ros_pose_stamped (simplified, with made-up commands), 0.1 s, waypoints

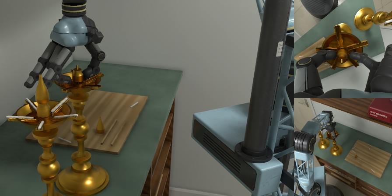R 291 532 334, 0 0 -100, -31 95 0, 38, tips 0 -31 158, 30 125 157, 0 30 160, -30 123 158. Base. Camera -689 796 756, 81 -39 -43, -42 -91 3
pose: {position: {x: 0.2908, y: 0.5316, z: 0.3344}, orientation: {x: -0.157, y: 0.988, z: 0.001, w: 0.003}}
gripper: {position: 0.0376}
thumb: {thumb_x: 0.0000, thumb_y: -0.0313, thumb_z: 0.1581}
index: {index_x: 0.0303, index_y: 0.1249, index_z: 0.1567}
middle: {middle_x: 0.0000, middle_y: 0.0296, middle_z: 0.1599}
ring: {ring_x: -0.0303, ring_y: 0.1234, ring_z: 0.1582}
base: {forward: 0.0000, left: 0.0000, turn_left: 0.000}

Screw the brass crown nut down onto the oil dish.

pose: {position: {x: 0.2913, y: 0.5320, z: 0.3347}, orientation: {x: -0.155, y: 0.988, z: 0.001, w: 0.002}}
gripper: {position: 0.0271}
thumb: {thumb_x: 0.0000, thumb_y: -0.0248, thumb_z: 0.1581}
index: {index_x: 0.0303, index_y: 0.1246, index_z: 0.1566}
middle: {middle_x: 0.0000, middle_y: 0.0228, middle_z: 0.1599}
ring: {ring_x: -0.0303, ring_y: 0.1237, ring_z: 0.1581}
base: {forward: 0.0002, left: 0.0000, turn_left: 0.000}
